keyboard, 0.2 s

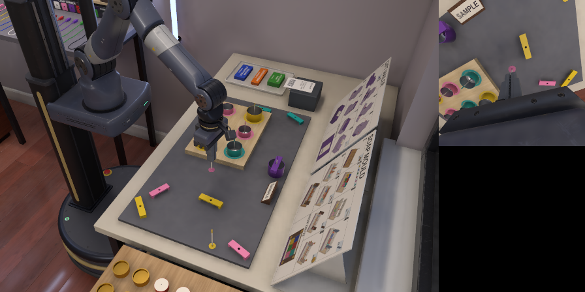R -23 824 867, 0 100 -1, -54 -1 -84, 2. Base. Camera 971, 0 67 74, 100 0 0

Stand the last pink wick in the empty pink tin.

> d6 r7 w48 x2
